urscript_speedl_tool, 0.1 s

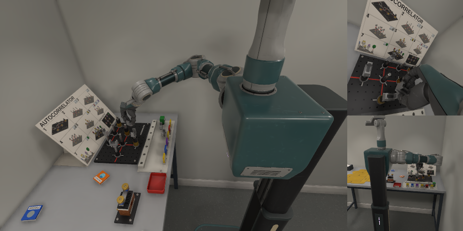R -249 534 726, 0 100 0, -84 0 54, 17, tips 15 30 124, 23 63 125, 6 62 125, -10 41 57, -21 41 51. Base. Camera 698, -3 57 82, 100 5 0

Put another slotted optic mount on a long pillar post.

speedl(in_tool([0.135, 0.156, 0.036, 0.04, 0.05, 0.80]), a=5)
rq_move(248)
set_thumb([0.000, 0.000, 0.000])
set_index([0.000, 0.000, 0.000])
set_middle([0.000, 0.000, 0.000])
set_ring([0.000, 0.000, 0.000])
set_little([0.000, 0.000, 0.000])
set_base([0.000, 0.000, 0.00])
